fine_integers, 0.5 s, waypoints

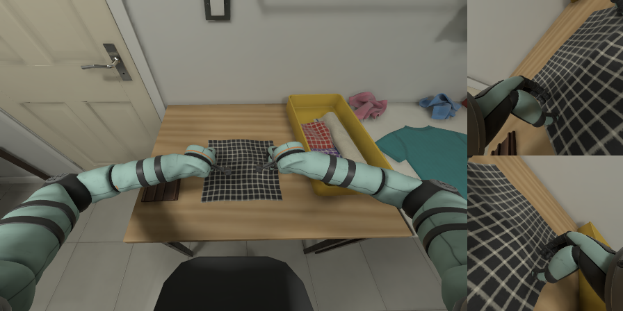R 494 -137 15, 1 0 -100, 100 -1 1, 30, tips 13 18 104, 18 61 105, 4 61 105. L 491 78 13, 3 -1 -100, -100 1 -3, 30, tips 13 -18 105, 18 -61 105, 4 -61 105. Base. Head 0 46. Camera 144 0 549, 59 0 -81, 0 -100 0
49410,-13663,1536,22285,22088,63,3022,1277,1793,10427,1752,6066,10528,372,6084,10540,49093,7807,1320,-22023,22162,-378,2997,1290,-1814,10454,1790,-6078,10527,367,-6064,10515,0,0,0,-10,8009

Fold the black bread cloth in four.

48841,-13621,1202,22292,22090,60,3027,1292,1793,10440,1749,6037,10516,371,6060,10534,49084,7813,1268,-22019,22157,-388,3157,1186,-1613,10454,1814,-6067,10544,364,-6060,10471,-6,-8,-1,-10,8005
